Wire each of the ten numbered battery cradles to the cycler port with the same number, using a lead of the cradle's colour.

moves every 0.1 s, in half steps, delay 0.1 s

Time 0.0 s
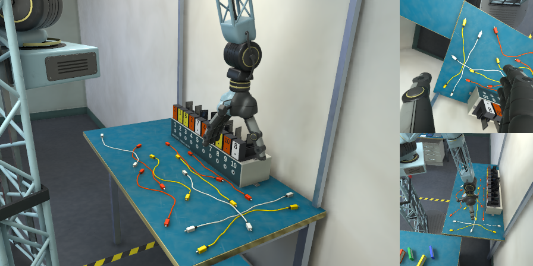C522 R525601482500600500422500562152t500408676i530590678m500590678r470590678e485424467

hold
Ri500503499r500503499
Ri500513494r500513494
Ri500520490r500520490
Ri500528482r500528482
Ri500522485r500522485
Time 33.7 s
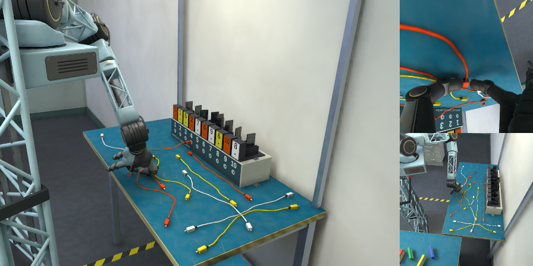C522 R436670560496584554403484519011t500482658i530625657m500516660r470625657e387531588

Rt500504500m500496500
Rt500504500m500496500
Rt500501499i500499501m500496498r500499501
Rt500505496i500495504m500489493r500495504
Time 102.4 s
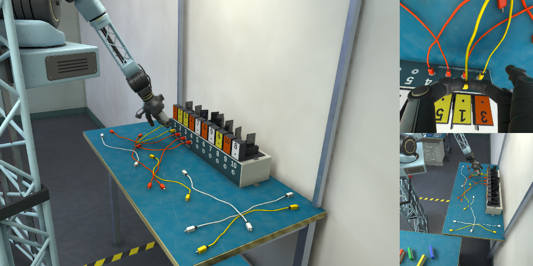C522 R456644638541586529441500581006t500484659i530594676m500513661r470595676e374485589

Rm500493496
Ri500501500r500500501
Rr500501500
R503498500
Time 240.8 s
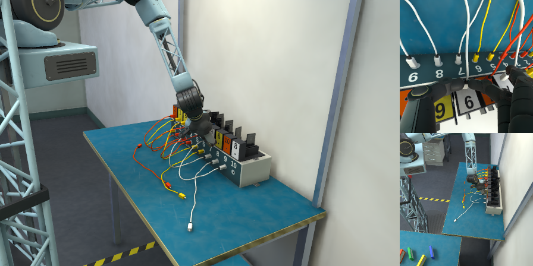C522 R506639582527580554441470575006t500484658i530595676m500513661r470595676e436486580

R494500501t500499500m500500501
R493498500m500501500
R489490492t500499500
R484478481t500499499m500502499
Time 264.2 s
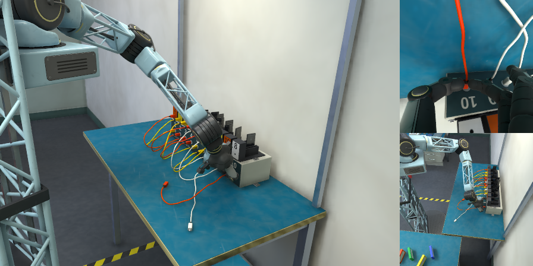C522 R527660542533584544442482580006t500484658i530596676m500513660r470596676e431539577

R518502516500494500500i500499500
R518502516503492500500
R515500514
hold
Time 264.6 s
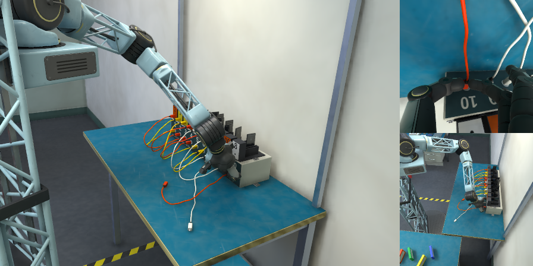C522 R528660543532583546440481577007t500484658i530595676m500514660r470595676e433539576

hold
R504500508t500509495m500485492
R495500504t500501500m500498500
R493500502t500499500m500501500
R491498498
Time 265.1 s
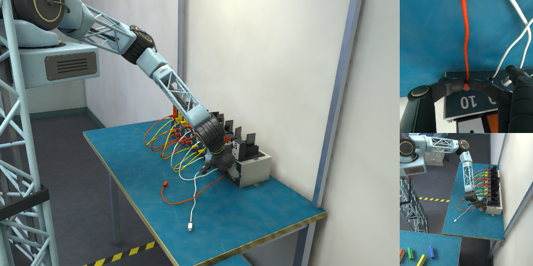C522 R528660543532583546439481577007t500484658i530595676m500514661r470595676e433539576

R487492490t500499500m500502500
R484484478t500499500e489500504
R485476459t500498500i500511495m500503500r500511495
R489472442i500520489r500516491
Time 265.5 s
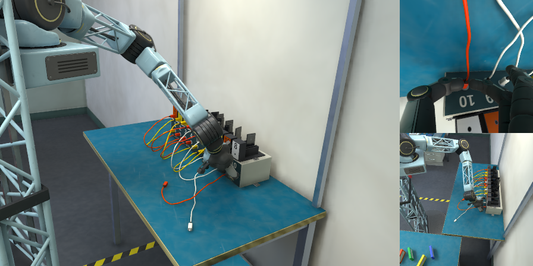C522 R525659542532583546439481577009t500483658i530595676m500515661r470595676e432539577

R475470426i500520488r500521488
R452470424i500516489r500519487e500510497
R422472434500498500500i500512491r500514490
R405476447497496500500i500509493r500509493
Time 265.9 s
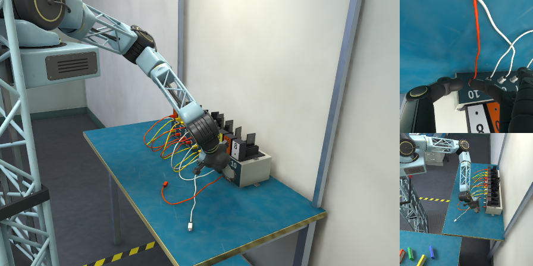C522 R518652526532583546439481577013t500481658i530617663m500517661r470618663e432540576

R396486465496490502500m500500499
R395494487492480504500r500502498e435518517
R402506511488472506500i500501499e418520519
R413514530485466506500i500501499e407522518
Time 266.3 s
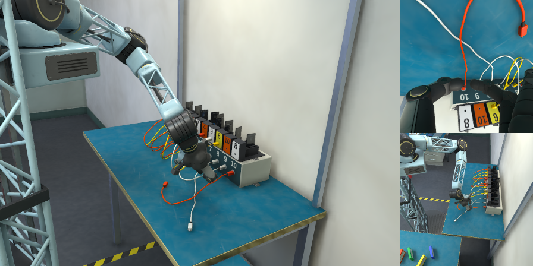C522 R500649520528584546434483573013t500481658i530624658m500517660r470625657e424542578

R417520541484462505500r500504497e406508519
R417522545482462504500r500503497e426476522
R417520545483462502500r500504496e428466523
R421520543483464502500r500501499e414482515
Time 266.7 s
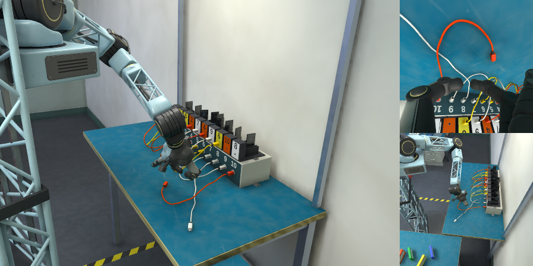C522 R479653529513591540416489554013t500481658i530624657m500517660r470624658e403541584

R428522536483466502500e402502507
R440526530486470502500e431494506
R464534518492480501500e484480508
R486536509e512488504
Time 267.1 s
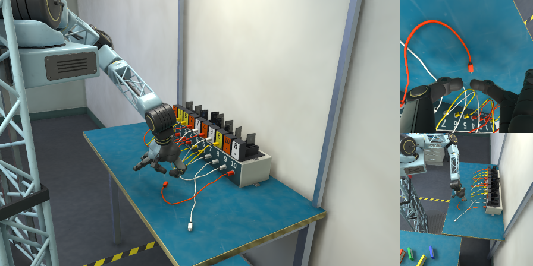C522 R465658535504595532406493534013t500481658i530625657m500517660r470625657e389539585

R499522502500498500500e509498502
R498508499
hold
hold
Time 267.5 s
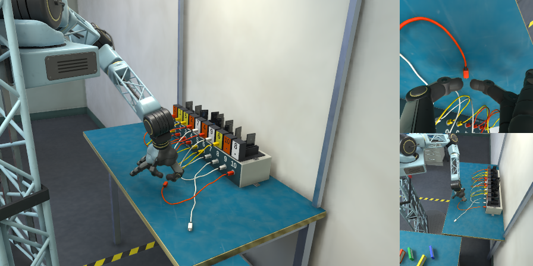C522 R464662536504595532405493532013t500481658i530625657m500517660r470625657e390539585

hold
hold
R501502496507496500500
R500506493516492502500
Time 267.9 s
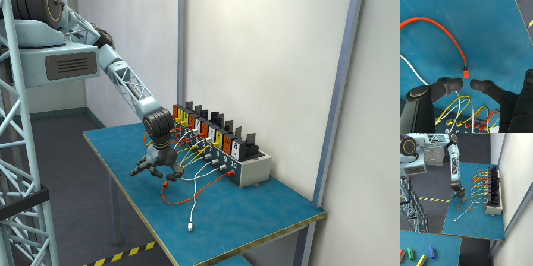C522 R464662536504595532405493532013t500481658i530625657m500517660r470625657e391540585

R500510487525486504500e572532484
R500514487528484503500e602522481
R501522486528486503500e611518478
R500528490520490503500e598514476
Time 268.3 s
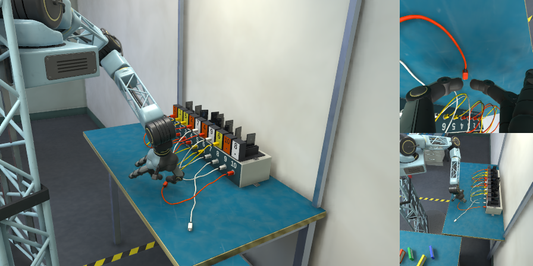C522 R464664534499588547403487521013t500481658i530625657m500517660r470625657e408545581

R499530494513494502500e564514481
R500528497504498501500t500502500m500499500
R498520499t500505500m500495500
hold
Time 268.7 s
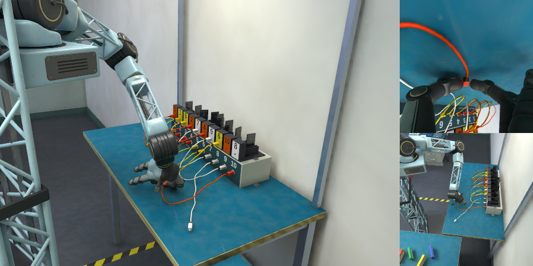C522 R464670533496584554403485517013t500481658i530625657m500517660r470625657e416547578

R502502501t500504500m500495500
Rt500499500m500499500
Rt500503497i500497503m500492495r500497503
Rt500506496i500493506m500485491r500493506
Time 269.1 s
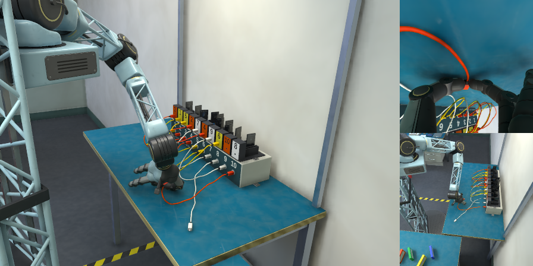C522 R464671533496584554403485517007t500485658i530625657m500515661r470625657e416548578

R500500500t500510494i500493506m500481488r500493506
Ri500492506r500492506
Rt500511493i500492506m500480488r500492506
R500498500t500510494i500492506m500483490r500492506
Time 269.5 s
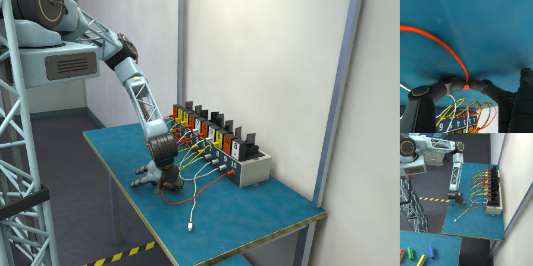C522 R464671533496584554403485517006t500485658i530618663m500514660r470618663e416548578

R500484500t500506497i500492505m500488494r500492505
R500468500t500504498i500492505m500492496r500492505
R500448500i500492505r500492505
R502436501500502500500i500492505m500493496r500492505
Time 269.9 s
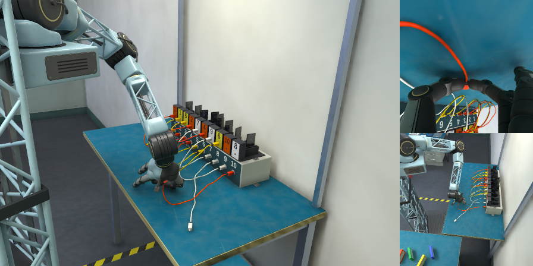C522 R464666533496584554403485517006t500484659i530607670m500513660r470607670e416544580

R518430506500510503500i500493504m500494497r500492504
R534436511502520504500t500505497i500496502m500492496r500496502
R552454517502530507500t500506496m500491495r500498501e538442506
R563472522504536508500i500499500m500490495r500497501
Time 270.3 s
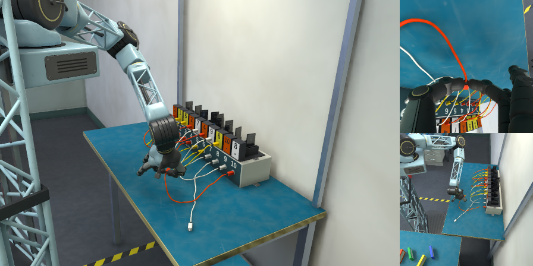C522 R467654534499584554404484524006t500484659i530600675m500513660r470599675e418535582

R569480524504538508500t500507495i500498501m500489494r500497501
R574482525505538506500t500508495i500498501m500488493
R578482526504538505500i500497501r500498501
R580482527504538505500e536446495
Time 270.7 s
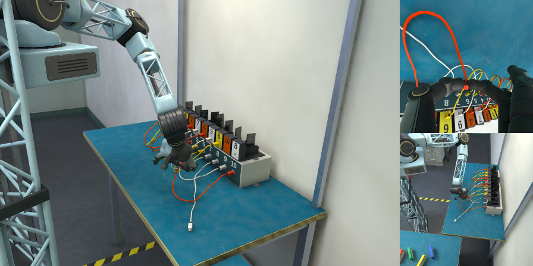C522 R482649539509583556415477547006t500484659i530598675m500513660r470596676e428523582

R577480527505538504500
R572482524505538504500
R566486522505536504500
R562488521505534504500
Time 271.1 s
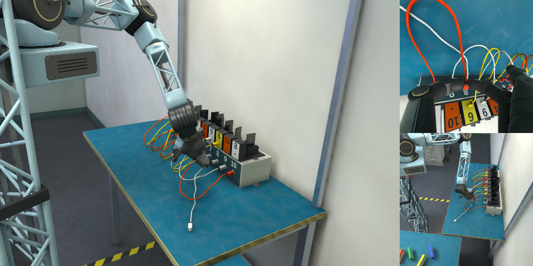C522 R497646545521581554431473567006t500484659i530595676m500513660r470595677e436512580

R548498519503524502500
R534506515503514500500
R516508509
R506502505t500506496i500499501m500491496
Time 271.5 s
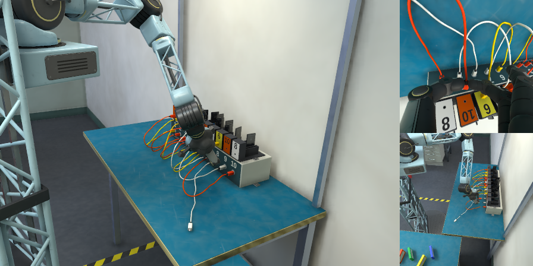C522 R509645549529580552445469578006t500484659i530595676m500513660r470595677e441507578

R502500501500500500500t500504497m500495497r500499500
Ri500499500
R500498500r500500499
R508490503499500502500m500494497r500501499
